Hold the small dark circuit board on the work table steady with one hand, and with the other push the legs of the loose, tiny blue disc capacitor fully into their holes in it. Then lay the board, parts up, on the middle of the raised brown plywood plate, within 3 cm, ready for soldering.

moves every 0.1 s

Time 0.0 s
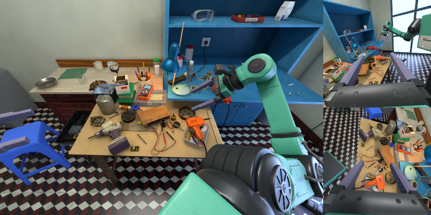C543 R532586353438573528513474596080e584585280 L420561300588507548547508412080e406578211

R500499499 L500499498
R500502499 L500502498
R500509498e500509500 L500509499e500509501
R500517498e500518500 L500517499e500518501
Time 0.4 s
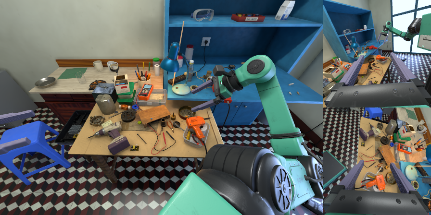C543 R532587353438573528513474596080e584585280 L420562300588507548547508412080e406579211

R500521499e500522500 L501522499e500522501
R500521499e500521500 L501522499e500521500
R501518499e500520501 L500518499e500520501
R501511499e500515503 L500511498e500515501
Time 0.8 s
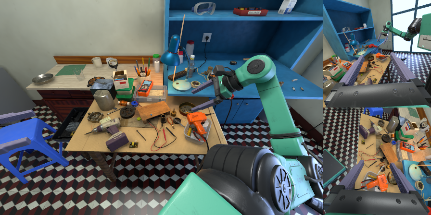C543 R533587353438573528513474596080e584586280 L420562300588507548547508412080e406579211

hold
hold
R500499498
hold
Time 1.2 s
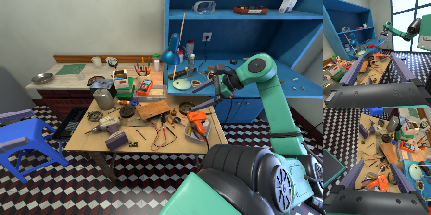C543 R533586353438573528513474596080e584585281 L420561300588507548547508412080e406579211

hold
R493504503499505501497 L505510503499497502494
R486509507499511501500 L510521507497495504486
R481512509499515501494 L513527509496493504500
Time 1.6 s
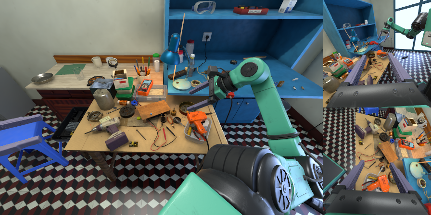C543 R529588355440573532520476595077e584586280 L423565302586511551550507414066e406581209

R479513511498517502491 L513530510496492505491
R478514511498518503500 L514532511496491505500
R478515511498518503495 L515533512495491505491
R478515512498518503500 L516534512494491505500
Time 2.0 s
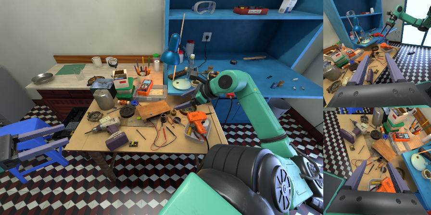C543 R519596361448573545548481586063e583588280 L430581308576522561562505421048e408586204

R478514512498518503496 L516534512495491505491
R478514512499518503500 L515534512495491505500
R478514511499518503495 L515534512494491505492
R478514511499518503500 L515534512494490505500
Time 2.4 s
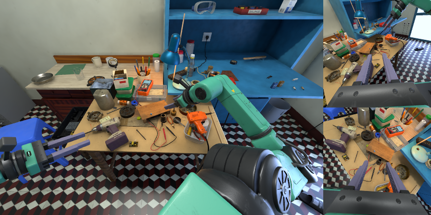C543 R509602366459572556570485570054e582587285 L436597314565533568571504430031e410590201

R479515511498518503496 L515534512494490504491
R479515512498518503500 L514533512494491504500
R478515512499518503495 L514533513494491504492
R478515511500518503500 L515533513494491504500
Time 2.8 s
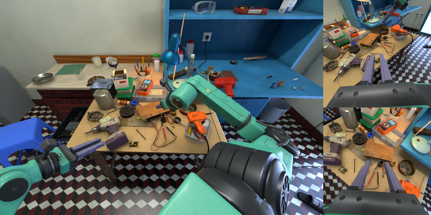C543 R499610372472572564587490549045e578583298 L443612320553543573580502440014e413593201

R478514511499518503496e484481537 L514533512494491503494
R479514511499517504500 L513532511494491503500
R482515512500518503495 L513531511494491503500
R484516513500518503500 L512530512495492503500e520517513
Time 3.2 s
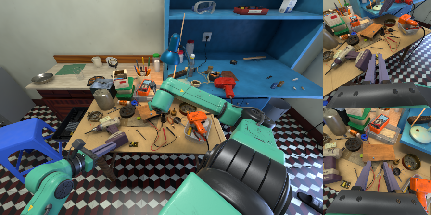C543 R490617377487571569597495524036e569578312 L449626325542552574587500451006e419599205

R482517514500518503497 L511530513496493503494e528521514
R481522514500518503500e458529507 L509531513496494502500e534522515
R482526516501517503500e461515510 L507530513496495502500e536519515
R489532518501515502500e469500513 L506528512497495502500e535515515
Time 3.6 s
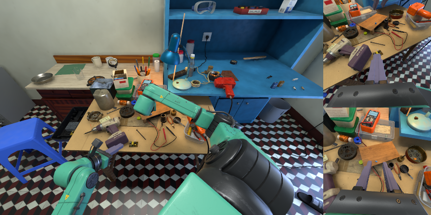C543 R482627384501571570600499498033e552588317 L453639332535557574591500458000e432607212

R496535519501512501500e476492514 L506526512497496501500e533511515
R501531517501509501500e482492511 L505522510498497501500e528507514
R503524513500506500500e486495507 L504517507499498501500e522504511
R503512506500503500500e492497503 L502508503499498501500
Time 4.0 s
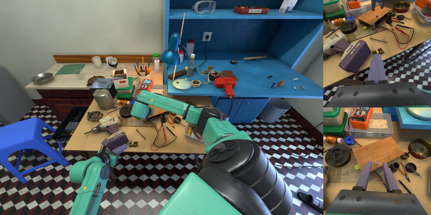C543 R483640391510571570599500486033e543585321 L455648336531560574592499461000e444610217

R501503501 L501502500
hold
hold
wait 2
R501498498 L499498499
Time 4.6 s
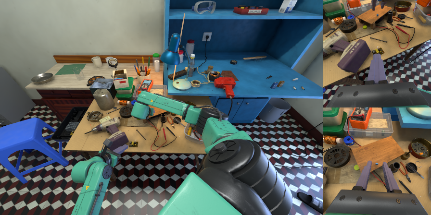C543 R483640391510571570599500486033e543585321 L455649336530560574593500462000e446611218

L499497498
hold
hold
hold
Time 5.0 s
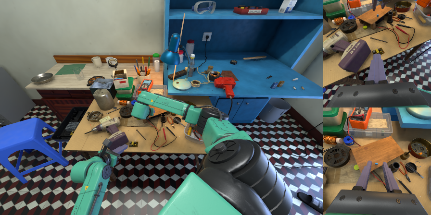C543 R483640391510571570599500486033e543585321 L455648336530560574593500462000e445611218

R500502502500501500496 L502503505
R501506505500501500494 L504506512
R502509506500502500500e493499502 L505508517
R501509506e492498503 L506510518
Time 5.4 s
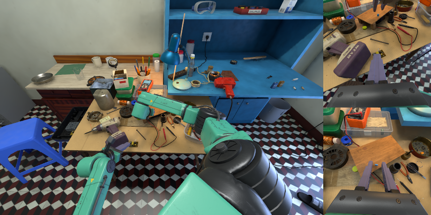C543 R483644394512571570599500484027e541585321 L456652342531560574592500462000e447609223

R500509505500501500500e492499502 L506509517
R500509503500501500500e493500501 L505509515
R501507502e494500501 L504510510
R501505502500501500497e495501500 L503510505
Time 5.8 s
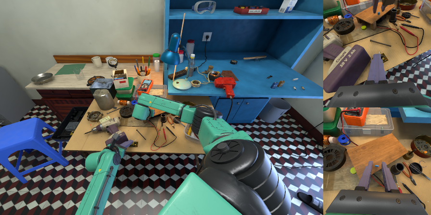C543 R483648396513571569598500482027e539584322 L458657348531560574592500462000e449605231

R500504501500500500497e496501500 L501507502e498495507
R500503499e497501500 L500505500
Re498500500 L499504498500500500500
R500500499
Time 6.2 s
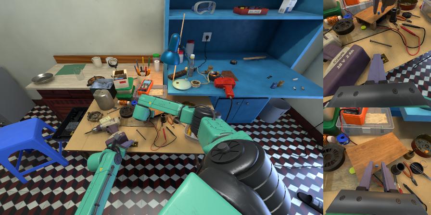C543 R483649396513571569598500482024e538585322 L459658349531559574592500462000e449604233

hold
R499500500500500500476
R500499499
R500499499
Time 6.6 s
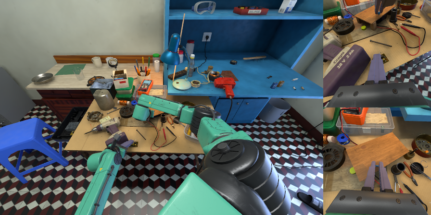C543 R483649396513571569598500482010e537585322 L458658349531559575592500462000e449604233

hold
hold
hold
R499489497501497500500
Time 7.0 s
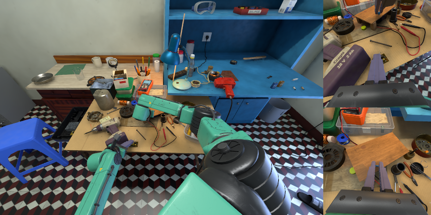C543 R483649396512571570599500483010e537585322 L458658349531559575592500462000e449604233

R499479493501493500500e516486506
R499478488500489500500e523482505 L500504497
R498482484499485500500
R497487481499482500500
